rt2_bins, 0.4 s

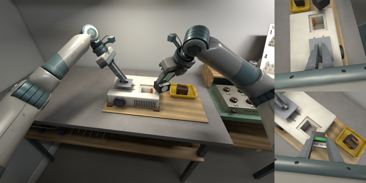R 634 -202 178, 49 14 -86, 27 -96 0, 39. L 711 -8 151, -14 -53 -84, -97 25 0, 11. Camera 142 -12 523, 77 -9 -63, -12 -99 0

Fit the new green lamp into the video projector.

0 146 163 127 127 127 70 197 128 128 128 128 128 128 255
